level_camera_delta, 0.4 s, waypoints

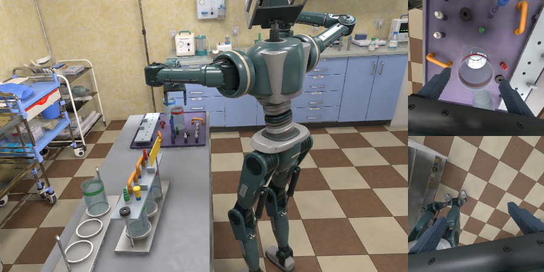R 416 392 1695, 0 100 0, 78 0 62, 110. L -182 581 1516, 0 100 0, -100 0 1, 88. Base. Camera 731, -3 46 89, 100 5 0

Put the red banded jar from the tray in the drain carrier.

L500550502499500500500 B500500500
